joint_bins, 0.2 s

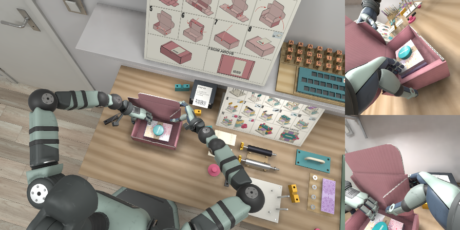R joints 86 45 71 97 2 -3 -26, 551 -27 929, -13 86 -49, 99 14 0, 71, tips 13 -3 104, 18 80 106, 3 80 105, -11 80 102. L joints 108 34 35 97 6 -19 -85, 476 118 821, -13 -7 -99, -38 92 -2, 64, tips 13 0 105, 18 -78 105, 4 -76 104, -10 -78 102. Torso joints 712. Base. Camera 173 -190 1980, 32 15 -94, 38 -92 -1

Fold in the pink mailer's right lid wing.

128 128 128 128 128 128 128 211 127 128 128 128 126 128 128 125 128 128 126 128 128 128 128 128 128 128 128 234 128 128 128 128 128 128 128 127 127 128 128 128 128 128 128 128
